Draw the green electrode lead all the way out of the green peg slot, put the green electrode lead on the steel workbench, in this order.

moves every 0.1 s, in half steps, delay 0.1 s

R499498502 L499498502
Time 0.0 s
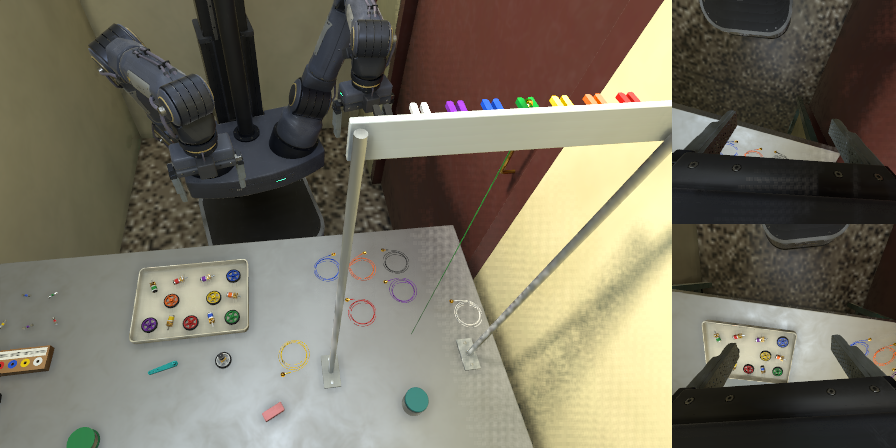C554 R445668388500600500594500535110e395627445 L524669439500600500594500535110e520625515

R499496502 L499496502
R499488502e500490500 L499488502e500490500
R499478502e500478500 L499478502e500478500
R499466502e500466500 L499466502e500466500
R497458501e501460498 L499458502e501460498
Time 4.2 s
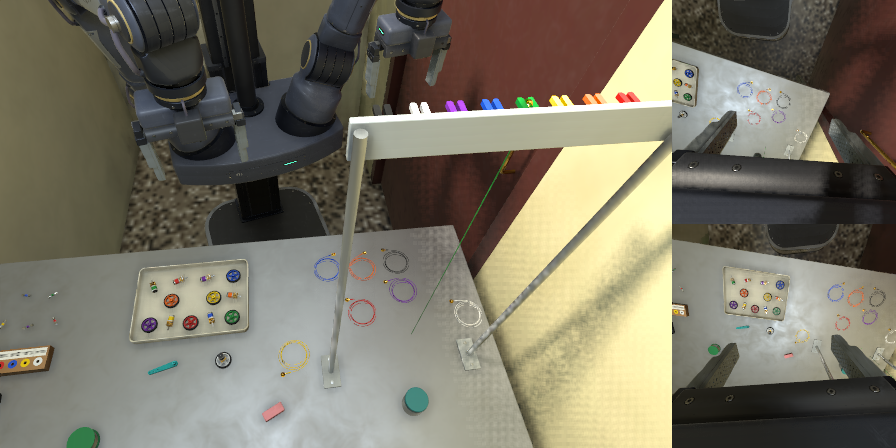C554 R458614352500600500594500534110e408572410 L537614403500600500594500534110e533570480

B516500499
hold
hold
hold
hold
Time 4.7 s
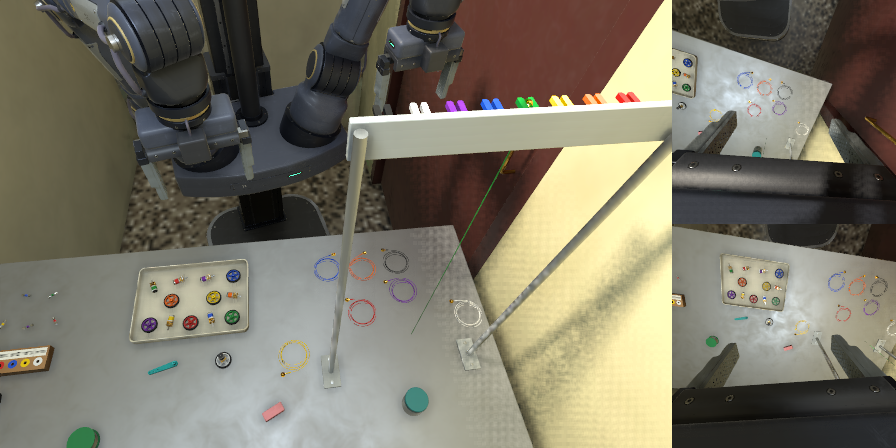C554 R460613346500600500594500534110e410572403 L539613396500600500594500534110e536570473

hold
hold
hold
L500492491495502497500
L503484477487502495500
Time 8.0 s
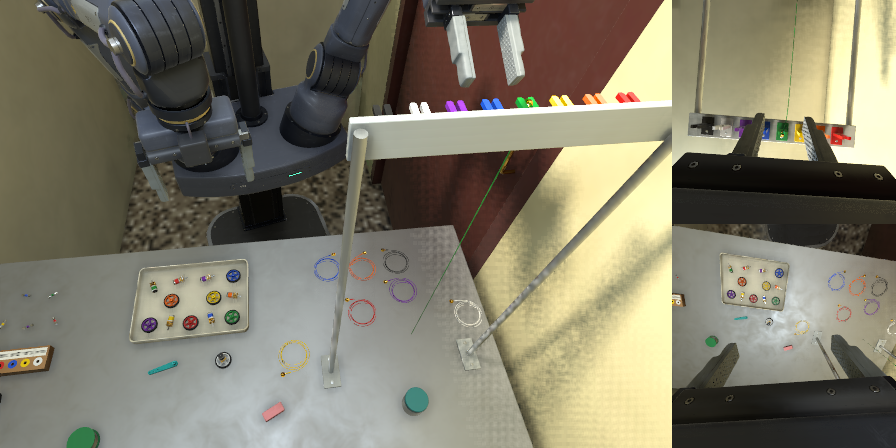C554 R460614345500600500594500534110e410572403 L546565343511540409599500512045e536570469

hold
L505506487
L510514469500498500496
L514520451
L515518442500500500490
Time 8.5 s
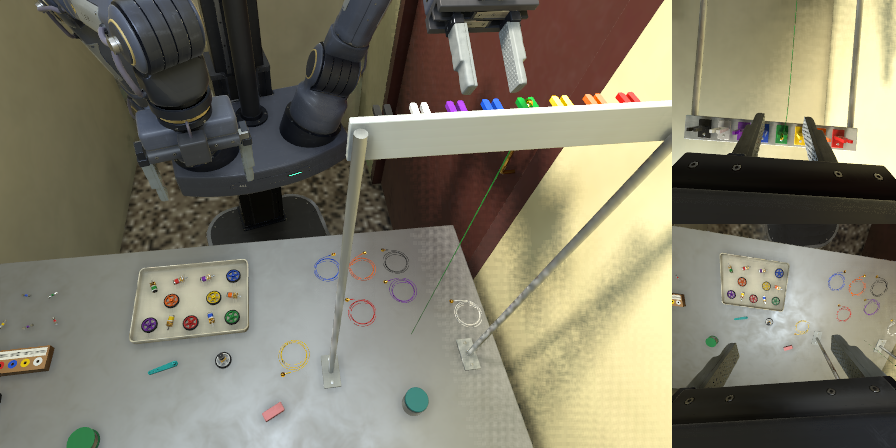C554 R460614345500600500594500534110e410572403 L548567339511541409599500513044e537571463

L514514444
L509508453500500500494
L505502464
L503500472498500499493
L503498477
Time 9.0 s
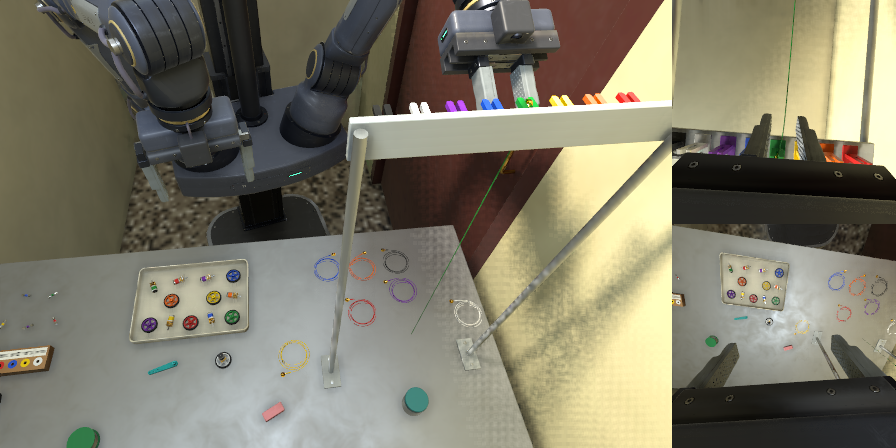C554 R460614345500600500594500534110e410572403 L550570326511541410599500512029e538573453

L503498481
hold
L498498499
hold
L499498502500500500478
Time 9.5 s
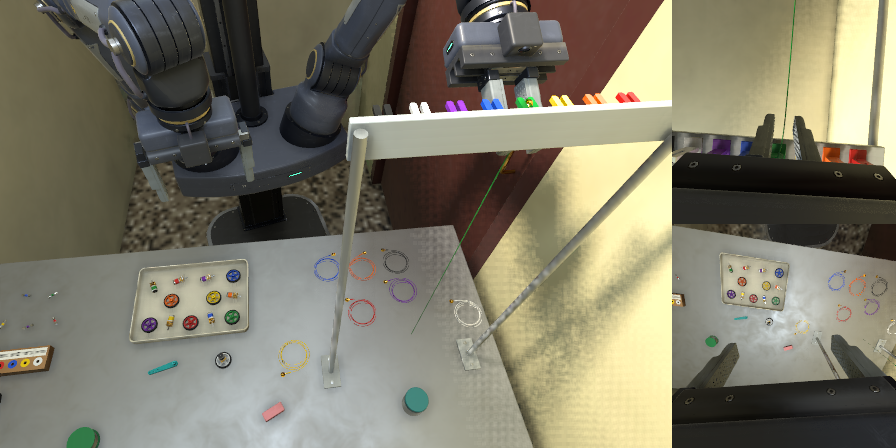C554 R460614345500600500594500534110e410572403 L551570322511541409599500512022e538574448

hold
hold
hold
hold
hold
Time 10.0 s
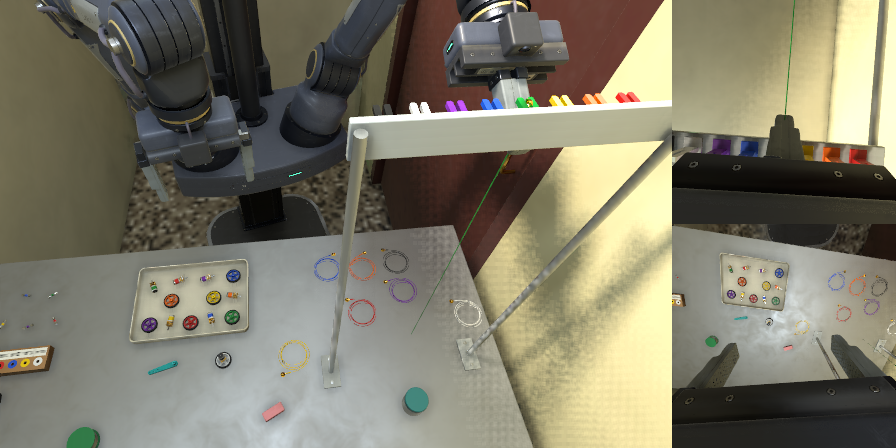C554 R460614345500600500594500534110e410572403 L551570322511541409599500512000e538574448

hold
hold
hold
hold
L498494508
L497492514
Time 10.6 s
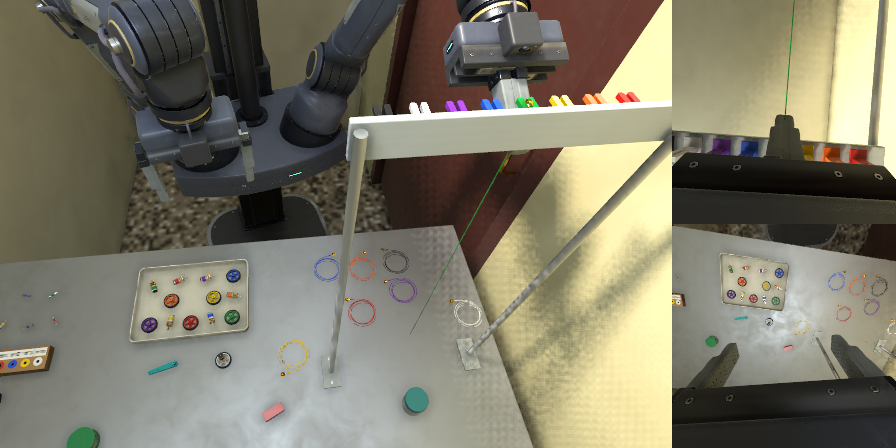C554 R460614345500600500594500534110e410572403 L551569322511541409599500512000e538574448

L496490520
L497492523
L498492526
L497494528
L497494528
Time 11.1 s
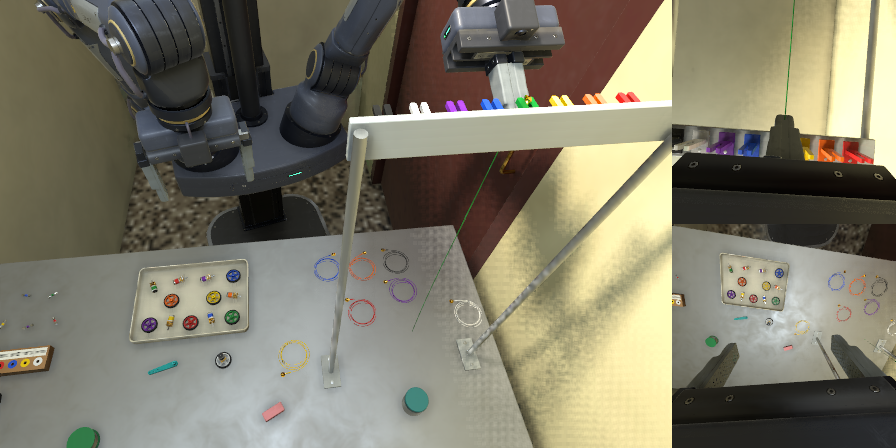C554 R460614345500600500594500534110e410572403 L551568328511541409599500512000e538573454

L496496525
L496496525
L496500525
L498498521
L497498519
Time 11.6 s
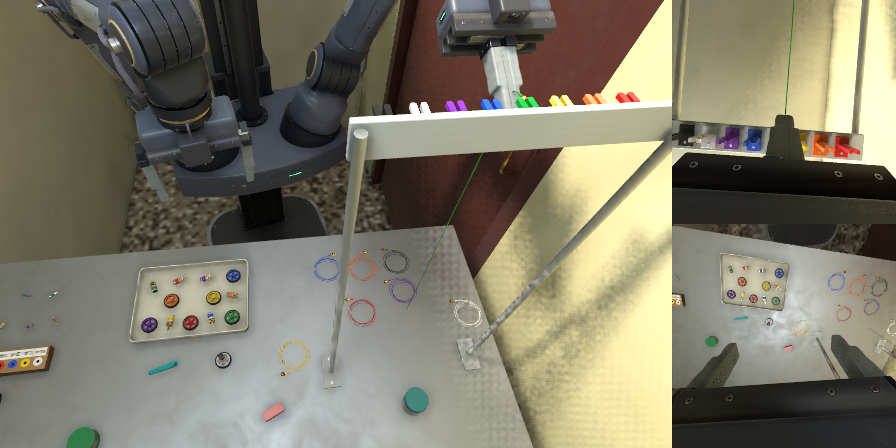C554 R460614345500600500594500534110e410572403 L550568334511541409599500512000e537572460

hold
L497500505
hold
hold
hold
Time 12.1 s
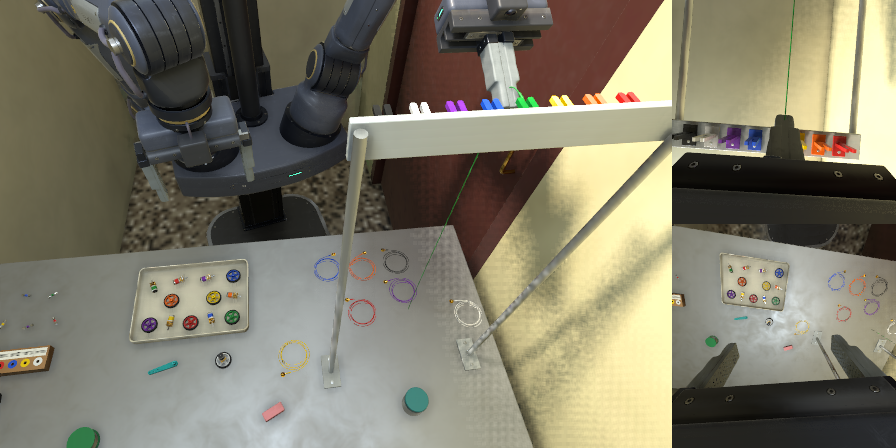C554 R460614345500600500594500534110e410572403 L550568335511541409599500512000e537571461

hold
hold
hold
hold
hold
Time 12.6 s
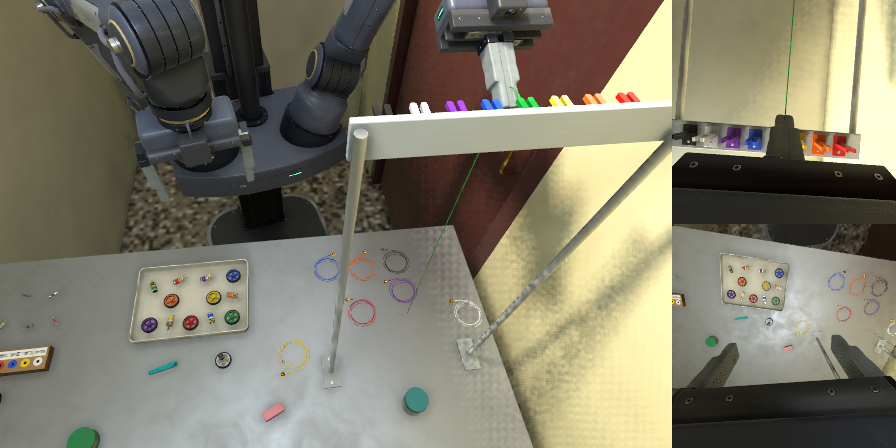C554 R460614345500600500594500534110e410572403 L550567335511541409599500512000e537571461

hold
hold
hold
hold
hold
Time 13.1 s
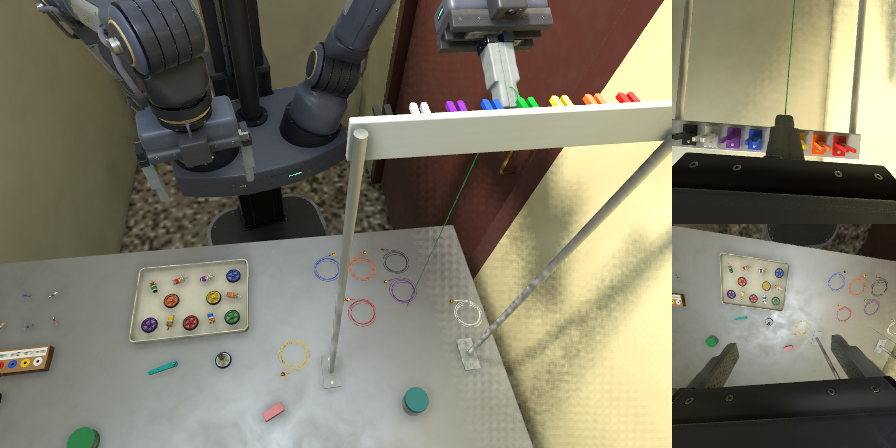C554 R460614345500600500594500534110e410572403 L550568335511541409599500512000e537571461

hold
hold
hold
hold
hold
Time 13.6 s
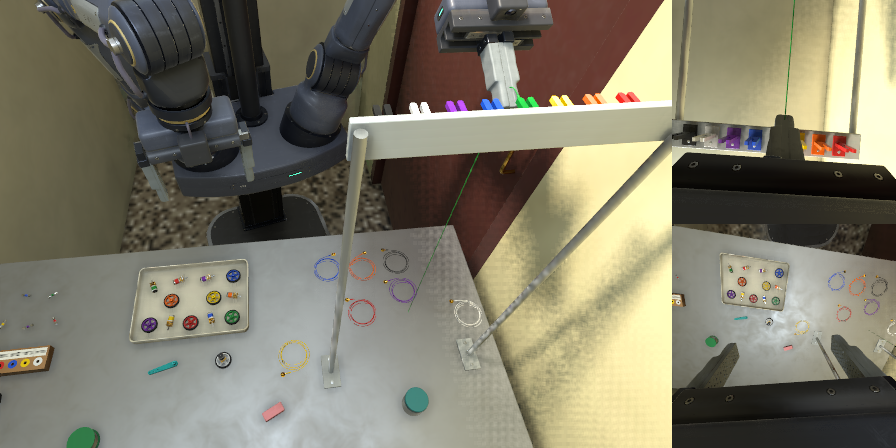C554 R460614345500600500594500534110e410572403 L550568335511541409599500512000e537571461

hold
hold
hold
hold
hold
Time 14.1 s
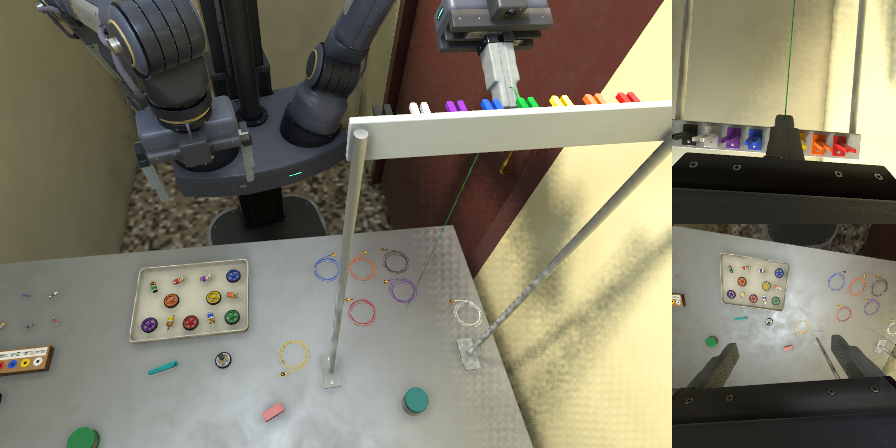C554 R460614345500600500594500534110e410572403 L550568335511541409599500512000e537571461

hold
hold
hold
hold
hold
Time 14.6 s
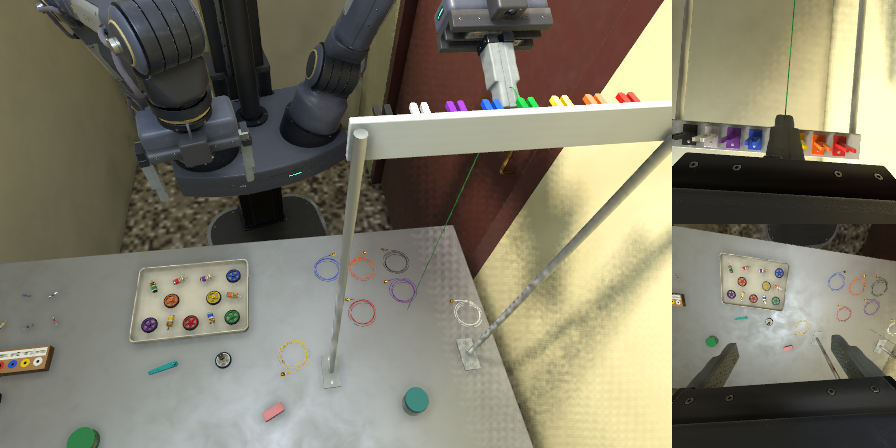C554 R460614345500600500594500534110e410572403 L550568335511541409599500512000e537571461

hold
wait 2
L503514495501500498500
L504534484503498499500
L500562470506498501500
L489580465508498502500
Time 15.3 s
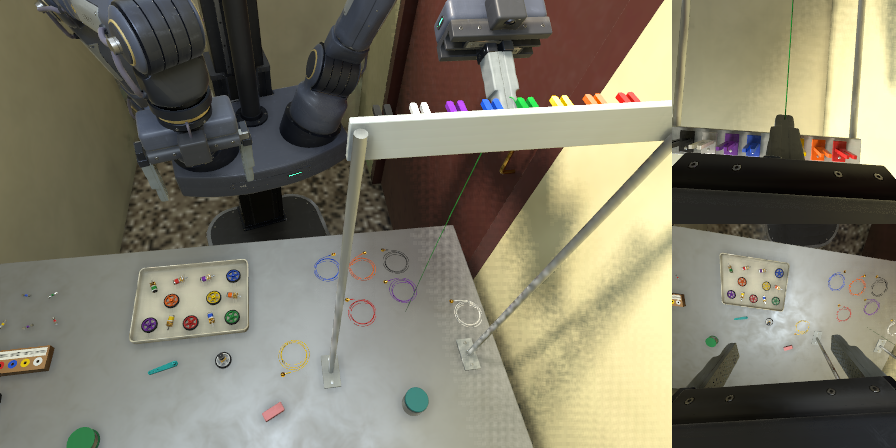C554 R460614345500600500594500534110e410572403 L551572332512542410599500513000e538572459

L465590468511498501500
L440588477511498501500
L423584482511496501500
L423584484511496501500
L434586479511496501500
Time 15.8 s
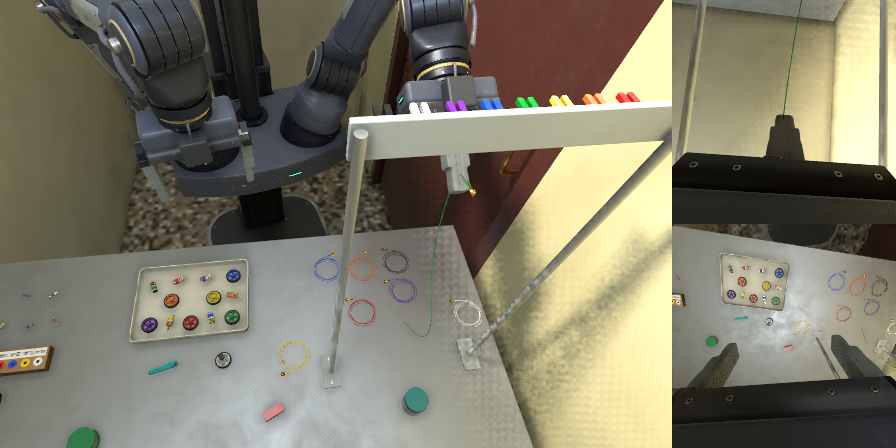C554 R460614345500600500594500534110e410572403 L540593325513550414599500515000e535572454

L450594471512496502500
L474600464514496503500
L495604461514496503500
L517604464514496503500
L532602469516496504500
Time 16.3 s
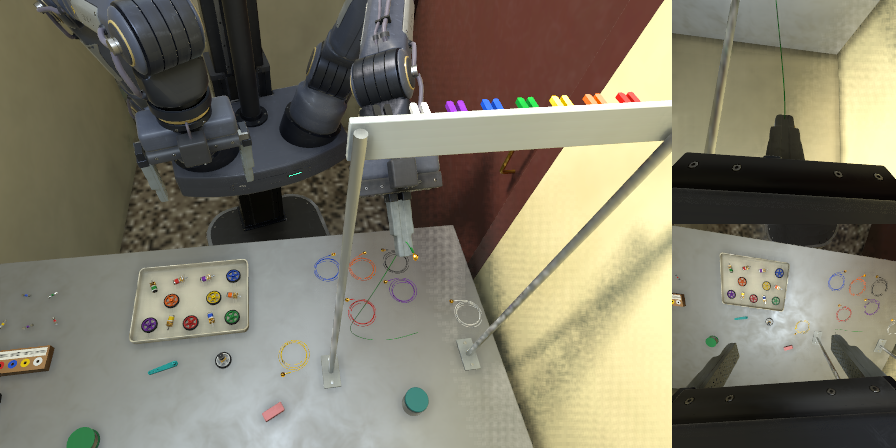C554 R460614345500600500594500534110e410572403 L530621316516560422598499519000e530576438

L543598478514496503500
L551598484514496503500
L556596493514496503500
L560596498515496506500
L560596502516496504500e541544465
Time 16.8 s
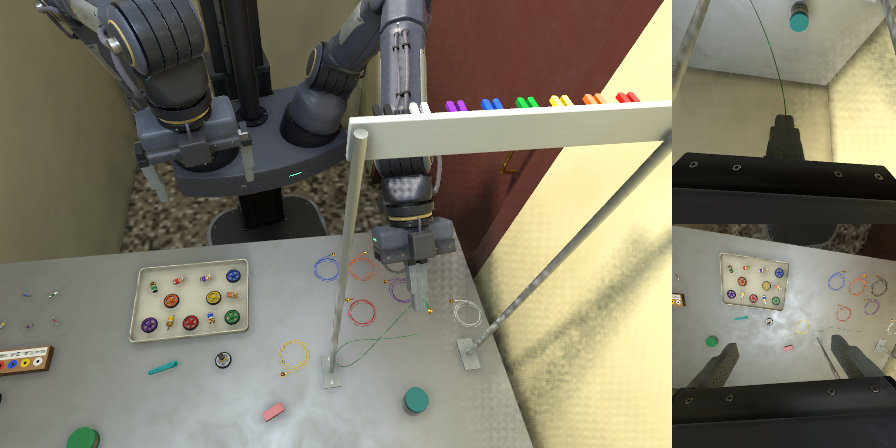C554 R460614345500600500594500534110e410572403 L543647311516571432597499523000e536584425

L558594506514496503500
L553598507516496504500
L547604505516496504500
L538606502518494505500
L526610498518494505500
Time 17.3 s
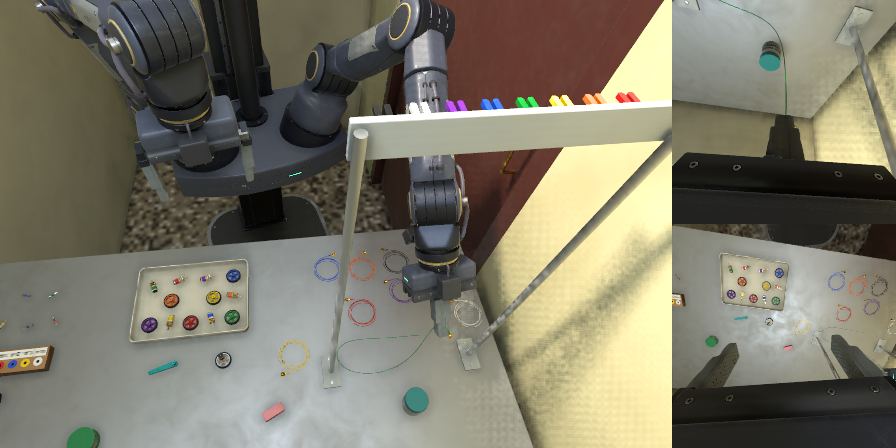C554 R460614345500600500594500534110e410572403 L557674311516581443597499526000e544597416

L514610494517494507500
L509612491520494506500
L504608488518494505500
L501600489517496507500
L499582493513496505500
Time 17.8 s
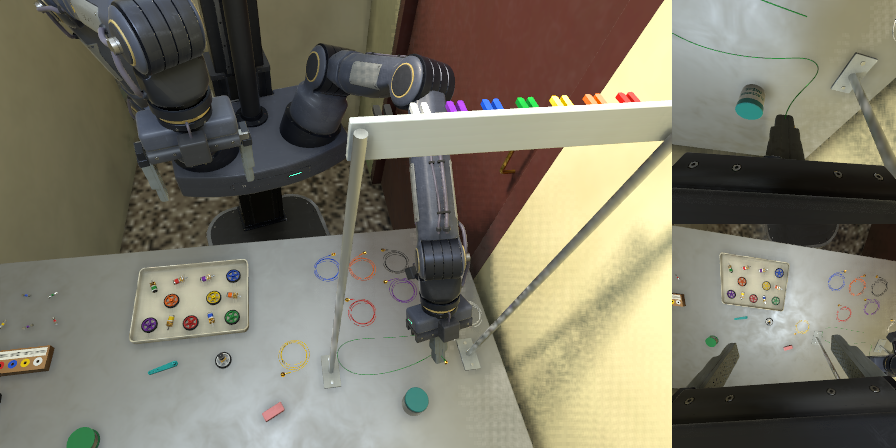C554 R460614345500600500594500534110e410572403 L560703309514590459595499531000e545618402

L498564495512496504500
L498546495508498502500
L500532496505498503500
L501526498504498502500
L500518500
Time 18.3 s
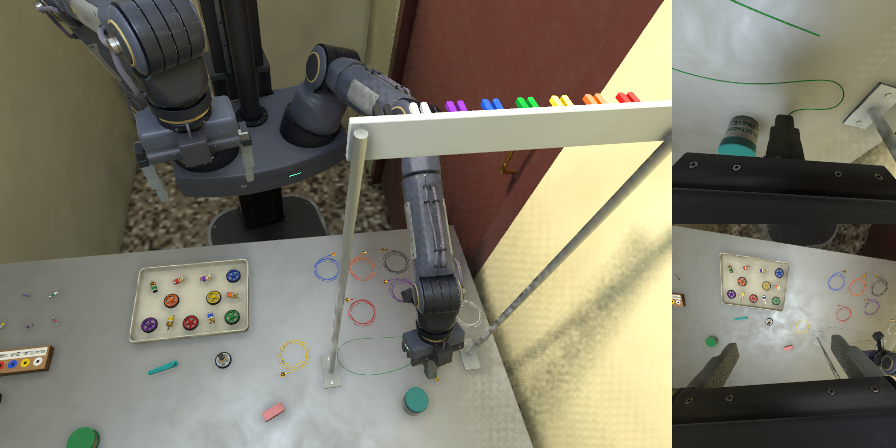C554 R460614345500600500594500534110e410572403 L560717307512594467594500534000e544630397

L499510502
L500500500500500500500
hold
hold
hold
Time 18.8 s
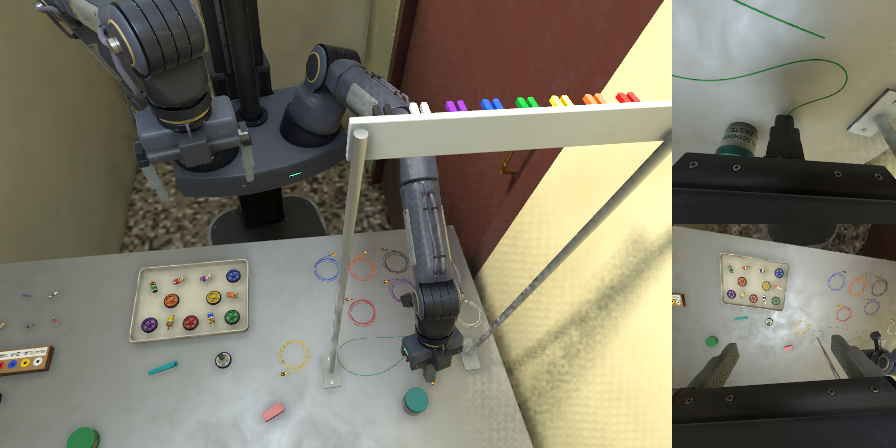C554 R460614345500600500594500534110e410572403 L560719306512594468594500534000e543632397

L498500504500500500525
hold
hold
hold
hold
hold
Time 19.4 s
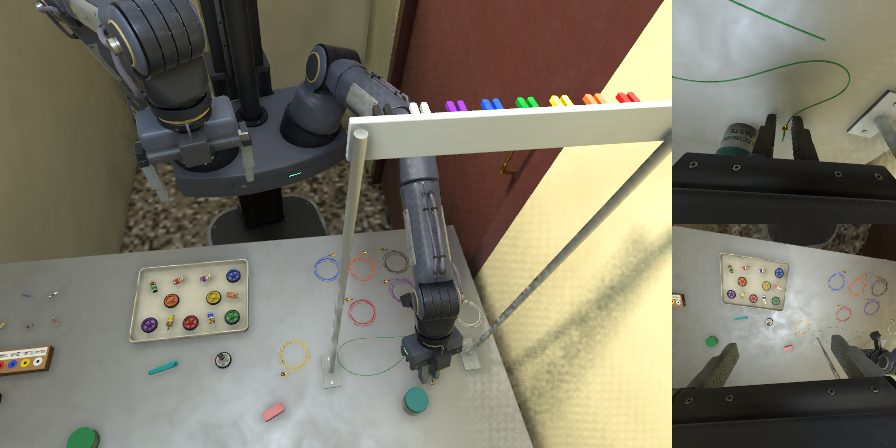C554 R460614345500600500594500534110e410572403 L560719307512594468594500534025e543632397

L501494503500500500505
L500484504
L498468508500500500510
L497446519
L498424530500500500515
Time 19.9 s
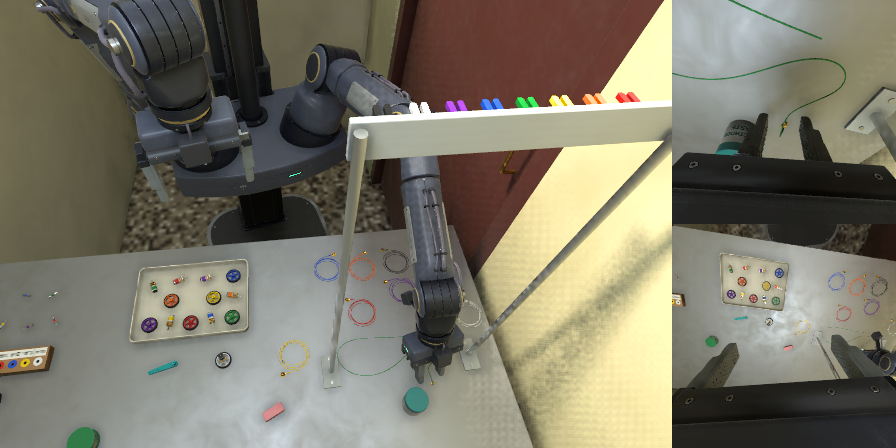C554 R460614345500600500594500534110e410572403 L560715307512594468594500534040e544626398

L496410543
L494406554500500500516e511412551
L493412564e512414558
L493420569e510420562
L493436560
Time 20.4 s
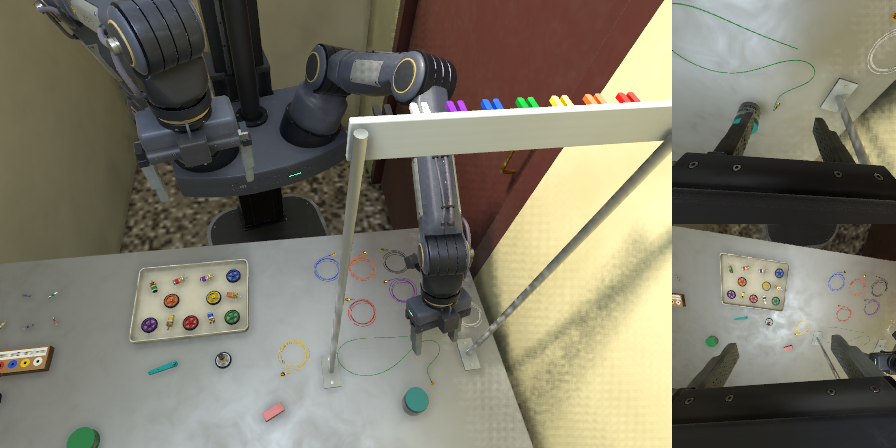C554 R460614345500600500594500534110e410572403 L559693320512594467594500534070e547603412

L495458545
L497482523
L497492510
L498498504
hold
